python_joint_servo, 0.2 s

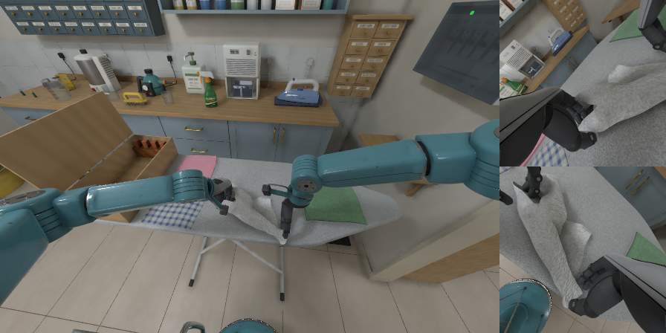R joints 102 23 -118 105 87 -63 88, 391 -75 907, -57 6 -82, 82 -9 -57, 30, tips 15 24 125, 21 69 125, 4 70 125. L joints 64 44 -79 118 32 -72 63, 469 131 907, 0 0 -100, -97 24 0, 28, tips 15 -25 124, 21 -69 125, 4 -68 125. Torso joints 334. Base. Head 6 43. Camera 141 8 1395, 73 7 -68, 10 -99 0
right.servo_j([1.784, 0.397, -2.065, 1.824, 1.514, -1.107, 1.528])
right.gripper.move(0.030)
right.move_thumb(0.015, 0.024, 0.125)
right.move_index(0.021, 0.069, 0.125)
right.move_middle(0.004, 0.070, 0.125)
left.servo_j([1.113, 0.760, -1.372, 2.063, 0.558, -1.259, 1.107])
left.gripper.move(0.028)
left.move_thumb(0.015, -0.025, 0.124)
left.move_index(0.021, -0.069, 0.125)
left.move_middle(0.004, -0.068, 0.125)
torso.move(0.334)
base.move(0.000, 0.000, 0.000)
head.move(0.101, 0.752)

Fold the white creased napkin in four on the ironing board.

right.servo_j([1.834, 0.391, -2.112, 1.940, 1.373, -1.082, 1.716])
right.gripper.move(0.036)
right.move_thumb(0.015, 0.019, 0.125)
right.move_index(0.021, 0.073, 0.125)
right.move_middle(0.004, 0.074, 0.125)
left.servo_j([1.116, 0.761, -1.370, 2.067, 0.562, -1.263, 1.107])
left.move_thumb(0.015, -0.024, 0.124)
torso.move(0.333)
